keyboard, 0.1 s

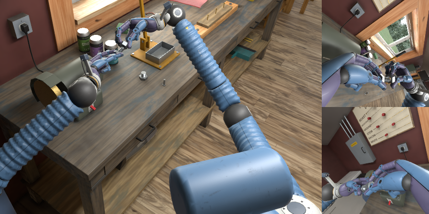R -87 625 981, -40 30 -87, -91 -3 41, 23, tips 15 26 145, 24 63 142, 6 65 142, -9 36 57. L -118 645 933, 70 -10 70, 63 -38 -68, 20, tips 14 -26 145, 24 -63 142, 6 -60 142, -10 -36 57. Camera 964, 4 69 72, 100 -6 0

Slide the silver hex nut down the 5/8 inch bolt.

R> a1 s1 x16 L> x15
